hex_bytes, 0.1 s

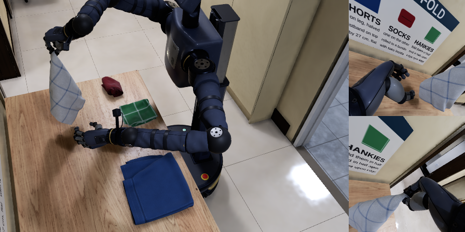R -416 850 1078, -19 97 18, -95 -23 23, 0, tips 17 44 123, 23 52 126, 8 49 126, -13 47 122, -27 48 109. L -285 1035 857, -52 41 75, 82 0 57, 42, tips 15 -19 124, 21 -75 125, 4 -75 125, -12 -76 122, -28 -78 109. Base. Camera 2046, 5 74 67, 100 -6 0

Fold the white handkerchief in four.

8017ED7F07EA81A71CFFF800800800800800800800800800800800800800800800800800800800800800917800800800800800800800800800800800800800800800800800800
